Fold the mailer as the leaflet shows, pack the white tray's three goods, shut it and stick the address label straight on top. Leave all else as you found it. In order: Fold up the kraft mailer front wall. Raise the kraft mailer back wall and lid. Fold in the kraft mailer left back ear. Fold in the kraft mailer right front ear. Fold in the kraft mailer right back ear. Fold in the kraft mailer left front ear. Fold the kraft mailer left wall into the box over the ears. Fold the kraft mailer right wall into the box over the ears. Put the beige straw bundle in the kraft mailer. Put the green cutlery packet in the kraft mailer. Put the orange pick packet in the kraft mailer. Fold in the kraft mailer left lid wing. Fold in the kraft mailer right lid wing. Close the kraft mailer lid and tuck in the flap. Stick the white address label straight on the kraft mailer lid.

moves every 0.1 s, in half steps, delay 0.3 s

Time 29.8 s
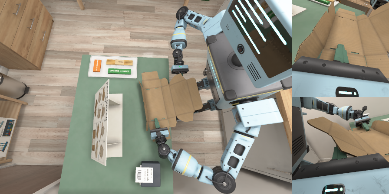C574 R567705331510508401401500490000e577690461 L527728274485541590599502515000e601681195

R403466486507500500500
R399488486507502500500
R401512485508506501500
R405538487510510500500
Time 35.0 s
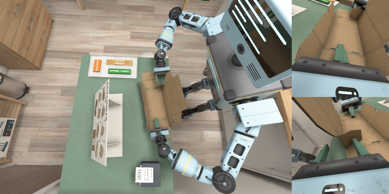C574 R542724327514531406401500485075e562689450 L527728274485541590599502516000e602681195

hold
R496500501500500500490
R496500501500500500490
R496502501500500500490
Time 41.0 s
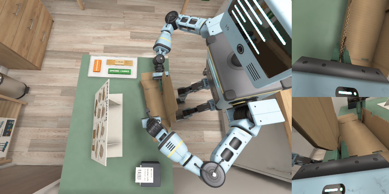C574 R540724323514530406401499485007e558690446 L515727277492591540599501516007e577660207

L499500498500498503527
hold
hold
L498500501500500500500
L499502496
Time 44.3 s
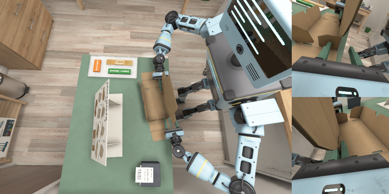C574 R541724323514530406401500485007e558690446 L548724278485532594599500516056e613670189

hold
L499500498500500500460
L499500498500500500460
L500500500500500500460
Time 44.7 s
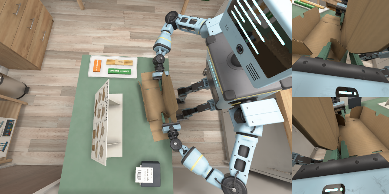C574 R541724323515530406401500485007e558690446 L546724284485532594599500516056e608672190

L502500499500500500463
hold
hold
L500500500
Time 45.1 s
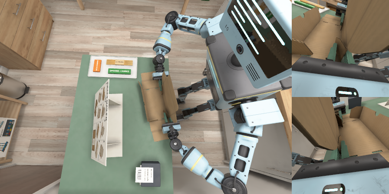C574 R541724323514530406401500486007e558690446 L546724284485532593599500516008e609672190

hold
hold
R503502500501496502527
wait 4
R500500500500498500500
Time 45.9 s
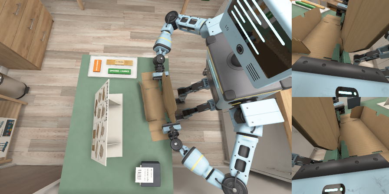C574 R541724323514530406401500486007e558690446 L546724284484532593599500517007e609672190

hold
hold
R498500514
R492500540
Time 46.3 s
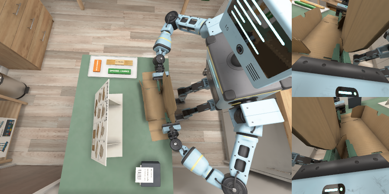C574 R541724323515530406401500485034e558690446 L546724283485532594599500516007e609672190

R483500562503498500514
R464500570507498500500
R443500565516498501500
R425502554525500504500
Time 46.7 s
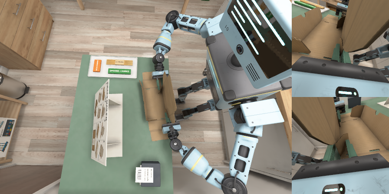C574 R540724329515531406401500484035e562689451 L546724283485532594599500516007e609672190

R413502543533500505500
R404502534538500505500e454454474
R401502530538500505500e449456463
R404502524536500506500e448458456
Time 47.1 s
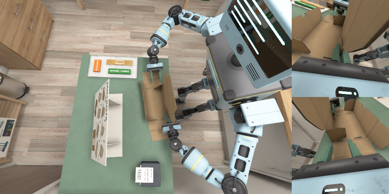C574 R524725343515547413401500483048e560682452 L546724284485532594599500516007e609672190

R417504518536500502496
R425504512534498493500
R436508504533496484500
R447510494532496482500
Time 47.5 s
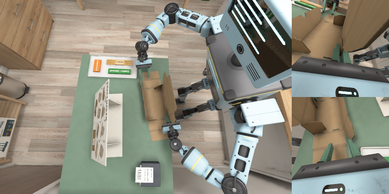C574 R505725348513567427401501483048e548673442 L546724284485532594599500516007e609671190

R453510487532496479500
R458514483532496479500
R465520476527498483500
R473532465521498488500
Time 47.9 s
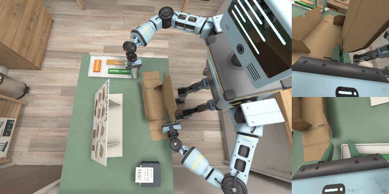C574 R492727348524581446403517482044e537669422 L546724284485532594599500516007e609671190

R483544456514498492500
R498548450
R514542448
R535536453494496505500
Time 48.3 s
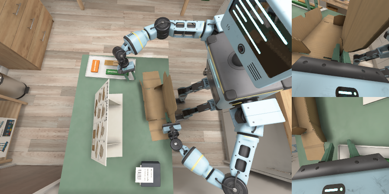C574 R485729343535586462406531485042e532669398 L546724284485532594599500516007e608671190

R554528456491494504500
R574520459490492500500
R588510464490492500500
R587502467492492503500e512494551
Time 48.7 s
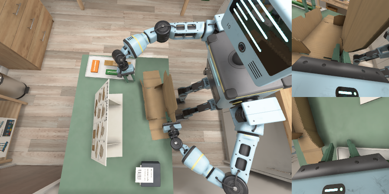C574 R487729340528589465404526489045e532667405 L546724284485532594599500516007e608672190

R573498467493496510500e509486543
R561504454491498519500
R538500450491500526500
R523496446493500527500
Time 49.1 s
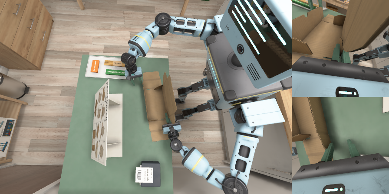C574 R503728334524590463403520485044e534665415 L547724283484532593599499517007e610672190

R512498442495500521500
R507498451497500512500
R501500474497500507500
hold
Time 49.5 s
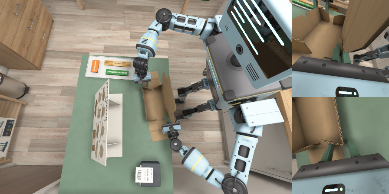C574 R509728323508591459401501484044e534662415 L546724283484532593599500517006e609672190

hold
R501500502500500500460
R500502500500500500460
R500502500500500500460
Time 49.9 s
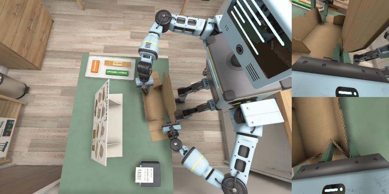C574 R509728320505591458401498484044e533662413 L546724284484532593599500517006e609672190

R500502500500500500490
R500500500500500500484
hold
R498500501
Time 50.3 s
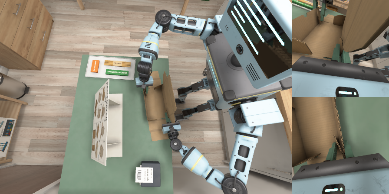C574 R509728320505591458401498484017e533662413 L546724284484532593599500516006e609672190

hold
hold
hold
hold
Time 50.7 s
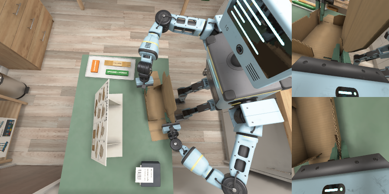C574 R509728319506591458401498484007e533662413 L546724284484532593599500517006e609672190

R497500502500502500527
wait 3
R500500503
R496500525
R491500553500500500490
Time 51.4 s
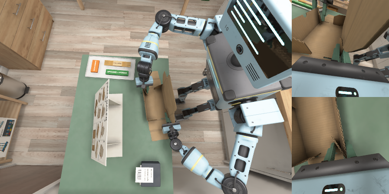C574 R509728320505591458401499484035e533662413 L546724284485532593599500516007e609672190

R492490577500500500466e521488564
R495480590
R500474582
R503476566502504499500
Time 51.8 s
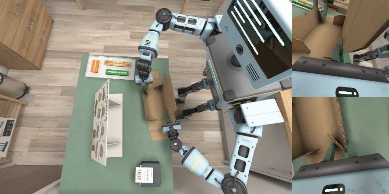C574 R508727330505591458401498484019e536661422 L546724284485532594599500516007e609672190

R503482549505518496500
R504490536508530494500
R506498525510534493500
R507504520509534491500
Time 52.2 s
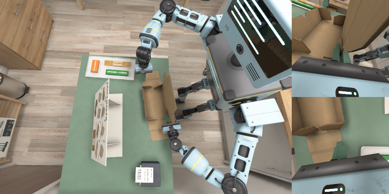C574 R508722344504591458401499488000e542658435 L546724284485532594599500516006e609672190

R507506517507534493500e505486506
R507506517508534494500
R506506515508534494500
R506508518509536491500
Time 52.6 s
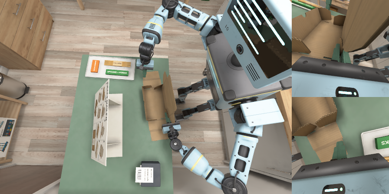C574 R509722350499593464401504513000e544655438 L546724284485532594599500516006e609672190

R506506518509536491500
R507506517508534494500
R507506517508534494500
R507506517510534493500
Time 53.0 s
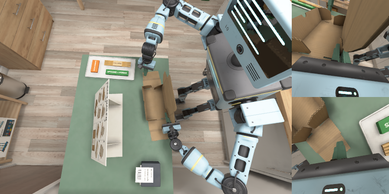C574 R510723354495596471409508540000e544654438 L546724284485532594599500516006e609672190

R507506517510534493500e500488500
R510506517507534493500e499486496
R510506517507534493500e501494502
R507506517508534494500e500496500
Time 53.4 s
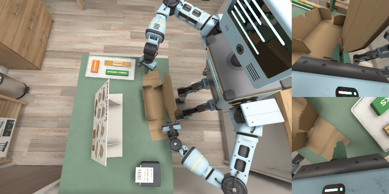C574 R512725358493598480425508565000e544652438 L546724284485532594599500516006e609672190

R508508519510534493500
R509504516510534493500
R510508517507536493500
R510506517507536493500
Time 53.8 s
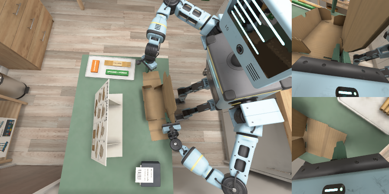C574 R514726362494599487442507581000e544651438 L546724284485532594599500516006e609671190

R508506519510534493500
R509506516508532494500
R507504513506526495500
R505504511504520495500
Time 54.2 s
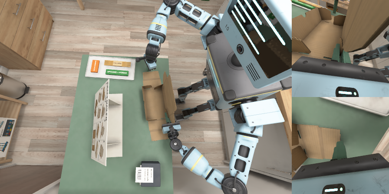C574 R516728365497600494466504594000e544651438 L546724284485532593599500516006e609671190

hold
R501500502502502499500
hold
hold
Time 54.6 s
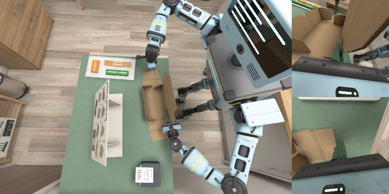C574 R517728368500600499484501599000e544651438 L546724284485532593599500516006e609671190

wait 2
R502500499
R503500500
R503500500
hold
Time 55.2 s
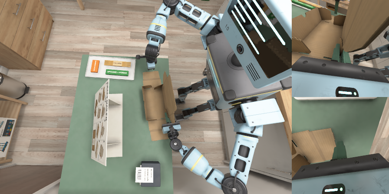C574 R518728368500600499484501599000e544651437 L546724284485532593599500516006e609671190

hold
R508508501503504500500 L500504500
R515518504504508502500e499498498 L500508500
R512522503506506501500
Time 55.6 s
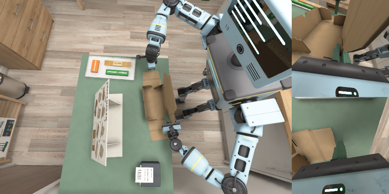C574 R518728368500600500485500599000e544651438 L546724284485532593599500516006e609671190

R503520498506502501500
R500514493
R501508487
R502508482
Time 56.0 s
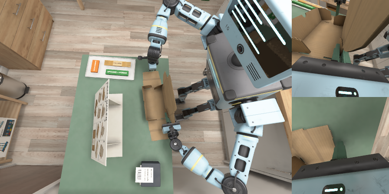C574 R520732369499600504488496599000e543651436 L546724284485532594599500516006e609672190

R501506477497500500500
R500496483494500499500
R500484493489500498500
R501472494479500498500
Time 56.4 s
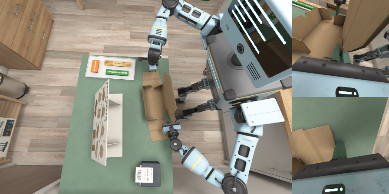C574 R520732367499600504488496599000e542651434 L546724284485532594599500516006e609672190

R500472493470500497500
R500484493469500498500
R501494494472500498500
R501498494473500497500
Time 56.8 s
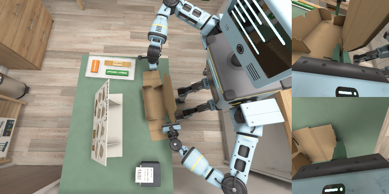C574 R520727366501599488488512599000e546652440 L546724283485531594599500516006e609672190

R501498494473500497500
R501498494473500497500
R501498494473500497500
R501500494472498495500
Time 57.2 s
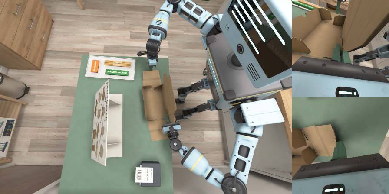C574 R520727365503596471489529595000e552656449 L546724283485531594599500516006e609672190

R501502494469498495500
R503502493469500495500
R503500493469500495500
R503500493469500495500
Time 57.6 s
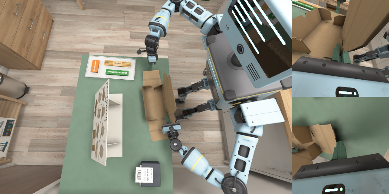C574 R520726365506587451489549586000e558660455 L546724283485531594599500516006e609672190

R503502493468500496500e521518515
R504498482466498497500
R506490471469498495500
R506470464487490489500
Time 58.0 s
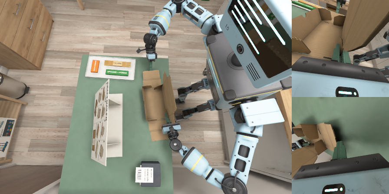C574 R521726364508571430492570571000e563665459 L546724283485531594599500516006e609672190

R503446466508482484500
R501438467523480484500
R501446470527482486500
R500466483517490493500
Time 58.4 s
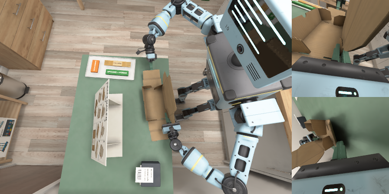C574 R522719358518565427493575565000e560665456 L546724283484531594599500516006e609672190

hold
hold
R500500500500500500500
R499500498
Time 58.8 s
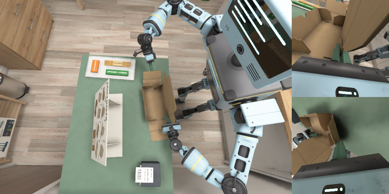C574 R522712354528573437491567574000e553660449 L546724283484531594599500516006e609672190

R499498496502498499500
R504490478513494493500
R508480460523490488538
R511480453527486486500e447464427
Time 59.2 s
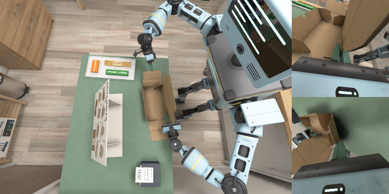C574 R522712354528573438491566574000e552660449 L546724283484531594599500516006e609672190

R511484457528486485500
R511490460530488483500
R511496460528490485500
R514502461527490483500
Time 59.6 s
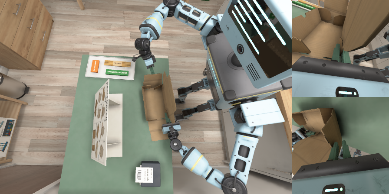C574 R525707344543581459489550586035e542654434 L546724283485531594599500516006e609672190

R515508459528490480500
R516514461522490476500
R517518466516490474500
R517526473519494479500
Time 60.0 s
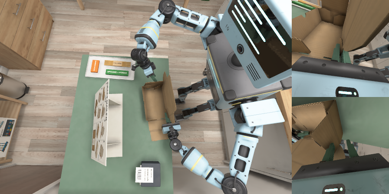C574 R528708335557580480488532594038e534651415 L546724283485531594599500516006e609672190

R518530480526496484500
R516532488529496489500
R514532495530498491500 L498508501497498500527
R510524500521498495500
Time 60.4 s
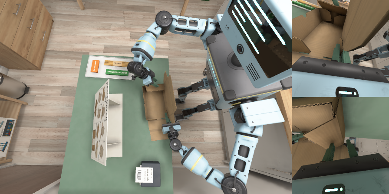C574 R531713330568573495488518598038e531655399 L546724283485531594599500515006e609672190

hold
R499510506
L502500499
L504498475500502500500
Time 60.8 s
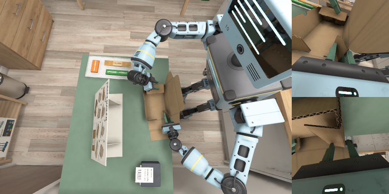C574 R532715329571570504487507599039e531657391 L546725283485532593599500516034e608672190

L504496448500504500466
L500488428499504498500
L493478421493504497500
L481472425480504497500e514464492
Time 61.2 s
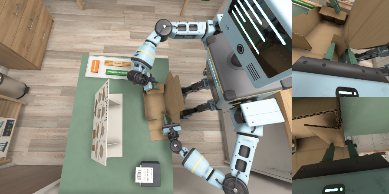C574 R532715329571570504487507599039e531657391 L547724276486532594599500514027e612671189

L469472436470502497500e498460497
L454472457465500496500
L442476475465500496500
L433482492465500496500
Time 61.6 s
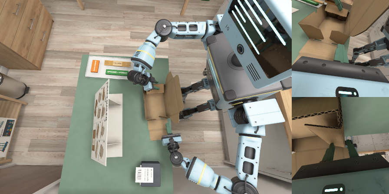C574 R532715329571570504487507599039e531657391 L543719262489544589599500513000e615664187

L426488504465500496500
L422492512465500496500
L423494516465500496500e411458544
L423494516465500496500
